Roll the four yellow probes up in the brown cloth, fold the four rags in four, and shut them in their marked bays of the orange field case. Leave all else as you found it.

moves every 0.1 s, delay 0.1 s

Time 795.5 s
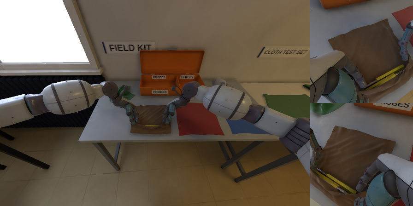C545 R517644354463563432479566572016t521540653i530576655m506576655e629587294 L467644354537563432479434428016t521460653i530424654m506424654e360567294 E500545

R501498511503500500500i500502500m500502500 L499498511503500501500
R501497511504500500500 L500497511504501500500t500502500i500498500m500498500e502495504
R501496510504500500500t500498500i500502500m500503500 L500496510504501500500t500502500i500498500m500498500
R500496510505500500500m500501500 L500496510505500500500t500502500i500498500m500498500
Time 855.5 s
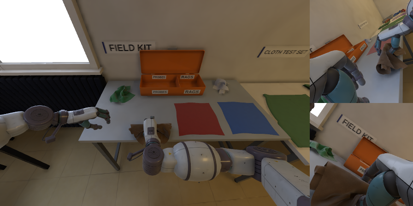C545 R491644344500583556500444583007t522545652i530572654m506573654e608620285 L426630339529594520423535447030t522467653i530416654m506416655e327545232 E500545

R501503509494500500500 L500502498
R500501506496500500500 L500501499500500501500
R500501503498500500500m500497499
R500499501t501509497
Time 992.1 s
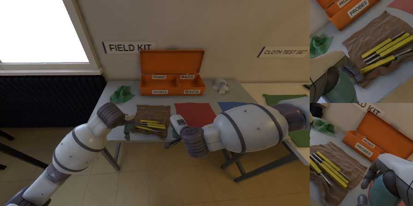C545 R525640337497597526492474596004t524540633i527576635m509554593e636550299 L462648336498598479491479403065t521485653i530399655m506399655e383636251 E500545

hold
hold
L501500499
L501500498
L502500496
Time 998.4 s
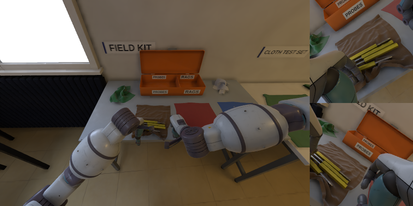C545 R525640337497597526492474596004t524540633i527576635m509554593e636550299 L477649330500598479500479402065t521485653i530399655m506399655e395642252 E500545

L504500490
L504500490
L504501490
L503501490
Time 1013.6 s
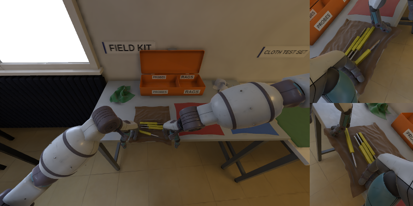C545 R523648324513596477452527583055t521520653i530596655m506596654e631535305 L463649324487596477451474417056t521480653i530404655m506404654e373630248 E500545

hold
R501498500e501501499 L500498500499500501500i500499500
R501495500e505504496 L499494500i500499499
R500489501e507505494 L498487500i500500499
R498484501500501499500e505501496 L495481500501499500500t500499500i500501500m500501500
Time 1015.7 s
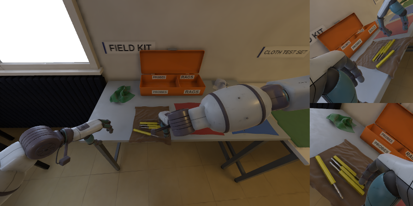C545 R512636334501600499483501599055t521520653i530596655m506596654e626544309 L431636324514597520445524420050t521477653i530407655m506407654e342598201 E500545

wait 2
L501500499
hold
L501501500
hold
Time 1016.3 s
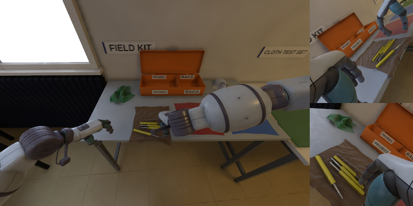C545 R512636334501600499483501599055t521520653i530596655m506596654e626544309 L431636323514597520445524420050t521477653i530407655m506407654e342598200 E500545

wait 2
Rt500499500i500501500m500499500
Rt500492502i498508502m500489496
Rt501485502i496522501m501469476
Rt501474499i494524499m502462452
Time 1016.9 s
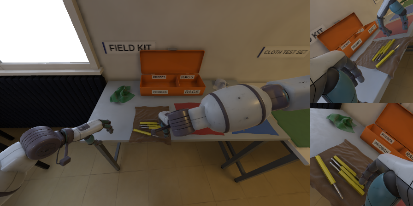C545 R512636334501600499483501599057t521518654i529599655m506592653e626543309 L431636324514597520445524420050t521477653i530407655m506407654e342599201 E500545

Rt500476497i494522496m502476454
Rt500483497i496512497m501492468
hold
Rt500496500i500502500m501499493
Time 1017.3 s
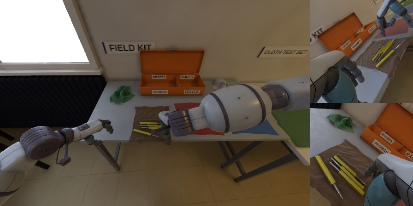C545 R512636334501600499483501599081t521490652i522628653m508555600e626543309 L431636324514597520445524420050t521477653i530407655m506407654e342598201 E500545

hold
Rt500502501i500498501
R499500501
R497501501500501500500
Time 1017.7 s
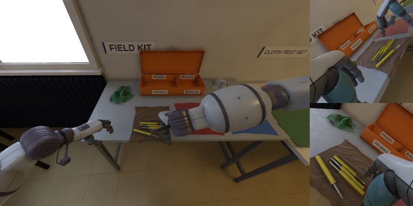C545 R512636334501600499483501599083t522487652i522628653m509554593e626543309 L431636324514597520445524420050t521477653i530407655m506407654e342598201 E500545

R493502501500503500500t500503501i500497501
R490503501501505500500t500503501i500495502 L500500500
R486504502501507500500t500506501i500492502m500500498
R485506503501508500500t500501500i500498500m499500500e476508516
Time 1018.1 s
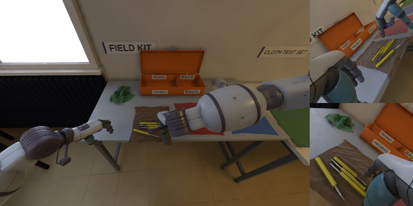C545 R509637334500600500488500599077t522491653i522623655m509554593e621546313 L431636324513597520445524420050t521477653i530407655m506407654e342599201 E500545

R483507503501508500500t500503500i500497500
R483506504501508500500t500505499i500495499m500500501
R482506503501508500500t500509500i500491500
R483506503501508500500t500510500i500490500
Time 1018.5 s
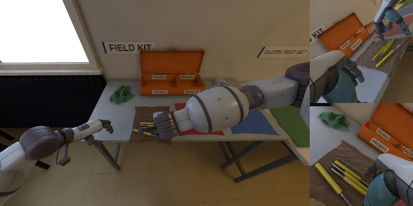C545 R503639335500600501498499600070t522496654i522618655m508554593e614549317 L432636323513597520445524420050t521477653i530407655m506407654e342598201 E500545

R483507502501508499500t500510500i500490500e472511514
R483507503501508499500t500510499i500490495e472510513
R483508503501508500500t500510495i501490489e473511511
R484508503502508500500t501510489i502491485
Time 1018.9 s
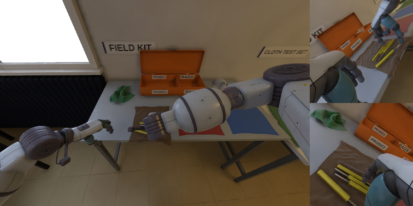C545 R496641336501600502510498600050t522509653i522604654m509554593e603554322 L431636323513597520445524420050t521477653i530407655m506407654e342598201 E500545

R485510502502507500500t502510483i502492486
R485511502501506500500t502507486i502491492
R485512503501506499500t501507491i502491496
R486512502501506499500t500508496i501491499
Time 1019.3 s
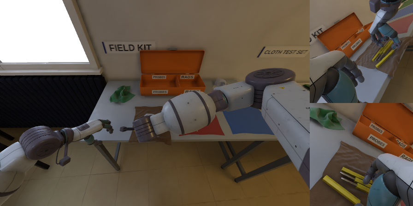C545 R489645338500600503520497598030t524522637i525591636m509554593e594559326 L431636323513597520445524420050t521477653i530407655m506407654e342598201 E500545

R487512501501505500500t500510499e480510504
R489510502501504500500i500495500
R492508501501503500500t500502500
R494506501t500501500
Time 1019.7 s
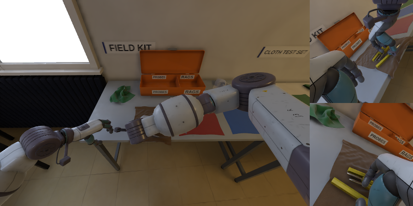C545 R484650339501600505527495596015t524532634i526582635m509554593e585564327 L431636324513597520445524420050t521477653i530407655m506407654e342598201 E500545

R497503501500501500500t500502500
Rt500504500
Rt500501499i500498499m500500499
Rt500502499i501496499m500500496
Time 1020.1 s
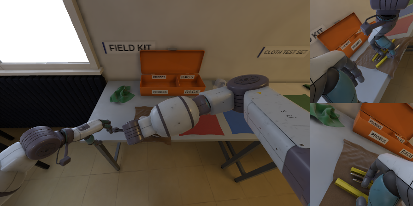C545 R482652339502600504529495596012t524535634i526580635m509554593e583566328 L431636323514597520445524420050t521477653i530407655m506407654e342598201 E500545

Rt500499500i500500501m500500501
Rt500502500i500499500m500500501
Rt500501501i500502501m500500502
R500501500t500501500
R500502500i500502500
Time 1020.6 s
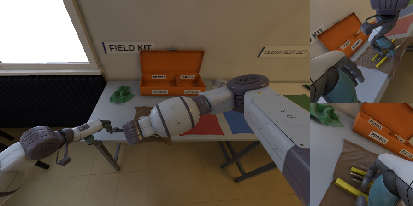C545 R483652339502600505529495596009t524537633i526578635m509554592e583566328 L431636323514597520445524420050t521477653i530407655m506407654e342598200 E500545

R500503500
hold
R500503500
R500503500
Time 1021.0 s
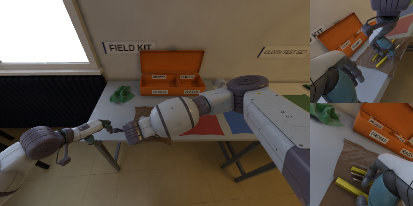C545 R483653339502600505529495596009t524537633i526580635m509554593e583567328 L431636323514597520445524420050t521477653i530407655m506407654e342598200 E500545

R500503499
R500502500
R500503500
R500503500501500500500
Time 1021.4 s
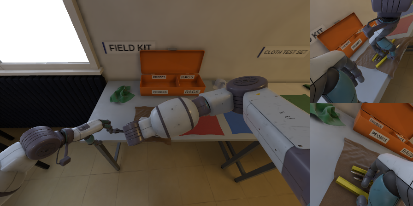C545 R482654339502600505529495596009t524537633i526580635m509554593e583568327 L431636323514597520445524420050t521477653i530407655m506407654e342598201 E500545

R500503500
R500503500
R500503500
R500503500
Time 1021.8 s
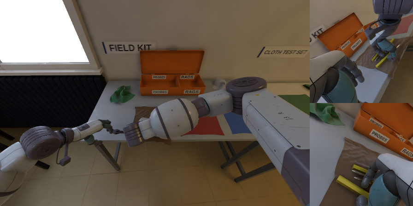C545 R482655339502600505529494596009t524537633i526580635m509554593e583569327 L431636324514597520445524420050t521477653i530407655m506407654e342599201 E500545

R500500500i499500501
hold
hold
Ri500499500
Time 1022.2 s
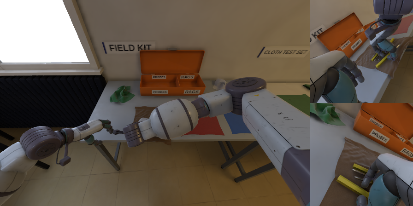C545 R482655339502600506529494596010t524537633i526580636m509554593e583569327 L431636323514597520445524420050t521477653i530407655m506407654e342598201 E500545

hold
hold
hold
R500500499
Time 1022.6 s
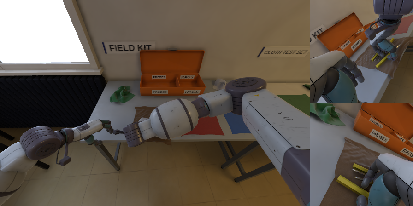C545 R482655339502600506529494596009t524537633i526580636m509554593e583569327 L431636323514597520445524420050t521477653i530407655m506407654e342598201 E500545

R499500498
R499500497499501500500
R499500497
R499500498i500500499
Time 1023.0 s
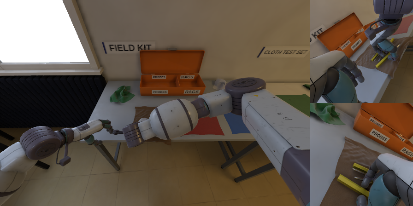C545 R482655338502600505530495595009t524537633i526580636m509554593e582569327 L431636323514597520445524420050t521477653i530407655m506407654e342598201 E500545

R499501498
R499501497
R499502497
R499502498
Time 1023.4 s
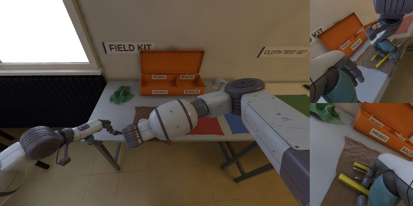C545 R482655337502600505530495595010t524537633i526580635m509554593e582570327 L431636323514597520445524420050t521477653i530407655m506407654e342598201 E500545

R500500500
R500500500
Ri500499501
hold
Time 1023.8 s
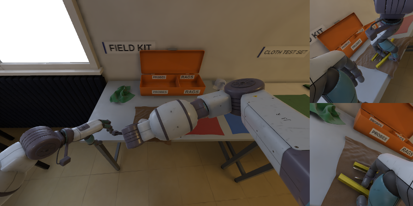C545 R482655337502600505530495595010t524537633i526580635m509554593e582570327 L431636323514597520445524420050t521477653i530407655m506407654e342598201 E500545

hold
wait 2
R500501501
R501501503
R502500505
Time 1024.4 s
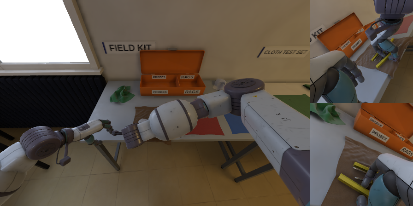C545 R482655337502600505530495595009t524537633i526579636m509554593e582570327 L431636324514597520445524420050t521477653i530407655m506407654e342599201 E500545

R502500505500499500500
R501500503503499499500
R500500500505500499500
R499500498507500498500i500501499
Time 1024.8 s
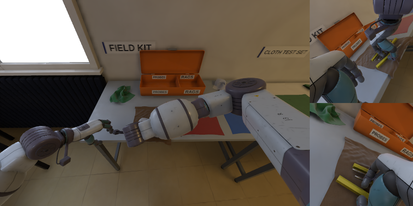C545 R482655339502600506529493596009t524537633i526579636m509554593e582569327 L431636323514597520445524420050t521477653i530407655m506407654e342598200 E500545

R499500498507500498500
Ri500501500
hold
hold
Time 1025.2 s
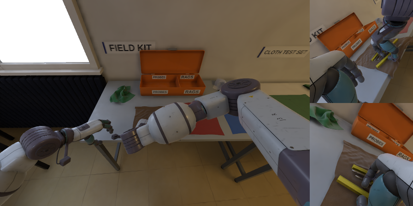C545 R482655338504599515529485595010t524537633i526580635m509554593e579571328 L432636323514597520445524420050t521477653i530407655m506407654e342599201 E500545

hold
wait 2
R500501500501500499500
R500502500
R500503499
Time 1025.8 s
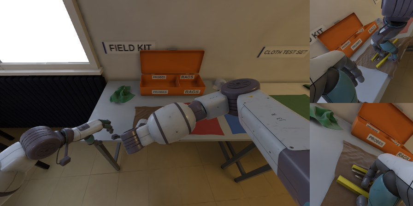C545 R482655339505599515529484595010t524537633i526580635m509554593e579571328 L431636324514597520445524420050t521477653i530407655m506407654e342598201 E500545

R500503500
R500500500
Rt500499501
hold
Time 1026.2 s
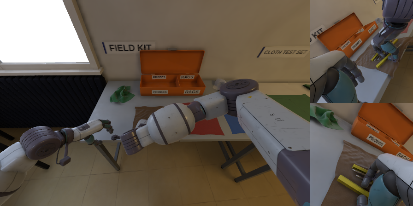C545 R482655339505599515529484594009t524538632i526580635m509554593e579571328 L431636324514597520445524420050t521477653i530407655m506407654e342599201 E500545

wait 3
Rt500501500i500498500
Rt500504500i501495500
hold
Rt500503500i501495500
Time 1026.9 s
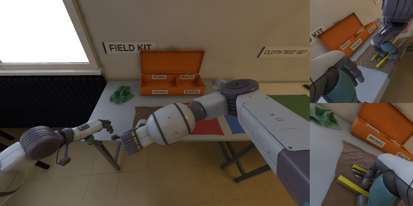C545 R482655338505599515529484594004t524540633i527576635m509554593e579571328 L431636323514597520445524420050t521477653i530407655m506407654e342598201 E500545

Rt500502500i500495500
Rt500502500i500495500
Rt500499500i500499500
Rt500502499i501496498m500500498
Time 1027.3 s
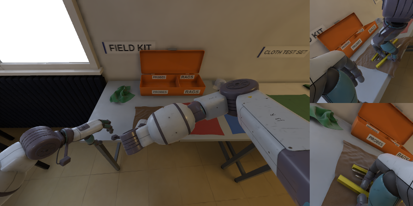C545 R482655339505599515529484594002t524541633i527573636m509554593e579571328 L431636324514597520445524420050t521477653i530407655m506407654e342599201 E500545

Rt500504499m500499496
R500501500
Rm500500496
Ri500496499m500500496
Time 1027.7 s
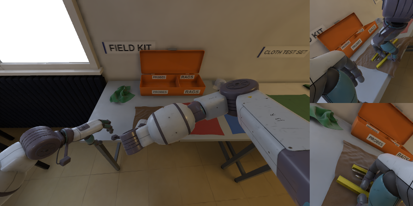C545 R482655339505599515529484594001t524542633i527572635m509554588e579571328 L431636324514597520445524420050t521477653i530407655m506407654e342599201 E500545

Rm500500496
Rm500500496
hold
Rt501504498i501496498m500501497
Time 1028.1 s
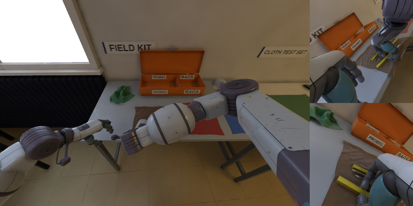C545 R482655339505599515529484594001t524542633i527572636m509554584e579571328 L431636324514597520445524420050t521477653i530407655m506407654e342599201 E500545

hold
hold
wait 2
R500499500
R500498500
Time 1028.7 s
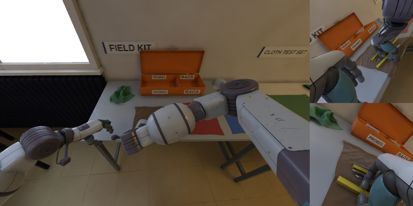C545 R482655339505599515529484594001t524542633i527572635m509555581e579571328 L431636324514597520445524420050t521477653i530407655m506407654e342599201 E500545

R501496500
R501493501500500501500
R501490502
R502489502499499500500
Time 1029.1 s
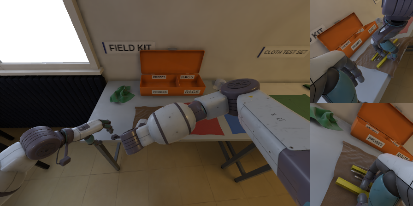C545 R482653338505599515529484594001t524542633i527571635m509555581e580570328 L431636323514597520445524420050t521477653i530407655m506407654e342598200 E500545

R503490503499497500500t501504499i501495498m500501499
R504491504500496500500
R506493506500496500500e511487500
R507494507499495500500m500500498e512486500
